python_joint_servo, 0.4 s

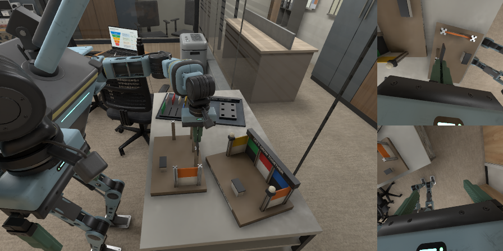R joints 160 67 -94 110 -60 116 -130, 378 -354 393, 0 1 -100, 0 -100 -1, 110. L joints 122 9 -84 70 92 -98 -19, 566 19 213, -1 0 -100, -99 -16 1, 3. Torso joints 397. Base. Camera 577 -501 699, -6 77 -63, 100 9 1
right.servo_j([2.786, 1.163, -1.633, 1.928, -1.048, 2.018, -2.262])
right.gripper.move(0.110)
left.servo_j([2.131, 0.155, -1.466, 1.228, 1.613, -1.710, -0.327])
left.gripper.move(0.003)
torso.move(0.397)
base.move(0.000, 0.000, 0.000)

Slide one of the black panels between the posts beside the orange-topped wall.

right.servo_j([2.785, 1.164, -1.633, 1.929, -1.048, 2.017, -2.263])
left.servo_j([2.112, 0.090, -1.477, 1.150, 1.588, -1.680, -0.335])
left.gripper.move(0.000)
